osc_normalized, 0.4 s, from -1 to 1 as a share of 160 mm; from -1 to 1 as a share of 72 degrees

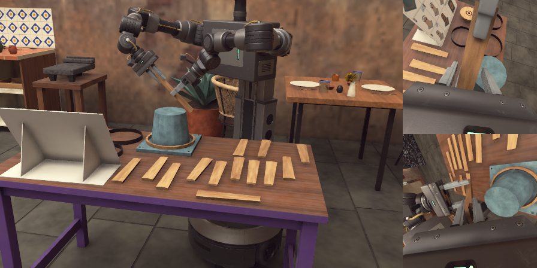R 526 -11 1075, -46 54 -70, 45 -54 -71, 13. L 488 35 1024, 46 -54 -71, -76 -65 -1, 54. Base. Camera 1495 1272 1380, -65 -69 -33, -73 68 2

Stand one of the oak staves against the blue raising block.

[-0.016, -0.003, -0.003, -0.001, -0.007, 0.000, 1.00, -0.070, 0.126, 0.133, -0.005, 0.032, 0.021, 0.01, 0.000, 0.000, 0.000]
